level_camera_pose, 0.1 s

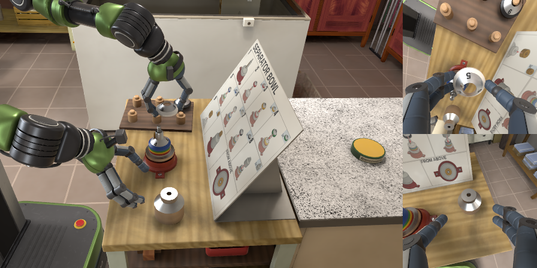R -112 557 534, 68 73 -3, -5 0 -100, 81, tips 0 -50 145, 12 49 146, -12 49 146. L -68 512 767, 0 100 0, 95 0 32, 52, tips 0 35 145, 12 -34 147, -12 -35 146. Base. Camera 651, 3 61 79, 100 -4 0
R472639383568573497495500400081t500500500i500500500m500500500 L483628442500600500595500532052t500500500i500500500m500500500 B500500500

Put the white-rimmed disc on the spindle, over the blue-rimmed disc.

L480627430500600500591500541037t500487497i500511498m500512498
